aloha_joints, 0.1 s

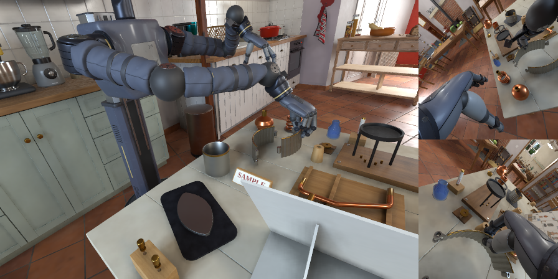R joints 76 1 -86 57 39 -67 68, 697 43 850, 6 -1 -100, 100 -5 6, 0, tips 15 40 124, 23 52 126, 6 53 124, -10 41 58, -21 41 52. L joints 58 61 -36 129 61 -97 51, 473 265 1018, 0 0 -100, -100 0 0, 96, tips 15 12 123, 21 -106 124, 4 -106 125, -12 -107 122, -28 -104 102. Torso joints 642. Camera 757 -617 1181, -47 74 -48, 87 49 -9
[1.004, 1.072, -0.631, 2.254, 1.072, -1.697, 0.895, 1.00, 0.015, 0.012, 0.123, 0.021, -0.106, 0.124, 0.004, -0.106, 0.125, -0.012, -0.107, 0.122, -0.028, -0.104, 0.102, 1.333, 0.019, -1.499, 0.999, 0.683, -1.174, 1.192, 0.00, 0.015, 0.040, 0.124, 0.023, 0.052, 0.126, 0.006, 0.053, 0.124, -0.010, 0.041, 0.058, -0.021, 0.041, 0.052, 0.642]

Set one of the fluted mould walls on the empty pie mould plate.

[1.008, 1.070, -0.632, 2.254, 1.073, -1.702, 0.895, 1.00, 0.015, 0.012, 0.123, 0.021, -0.106, 0.124, 0.004, -0.106, 0.125, -0.012, -0.107, 0.122, -0.028, -0.104, 0.102, 1.371, 0.178, -1.480, 1.145, 0.766, -1.135, 1.056, 0.00, 0.017, 0.058, 0.117, 0.022, 0.043, 0.122, 0.006, 0.044, 0.120, -0.010, 0.041, 0.057, -0.021, 0.041, 0.052, 0.641]
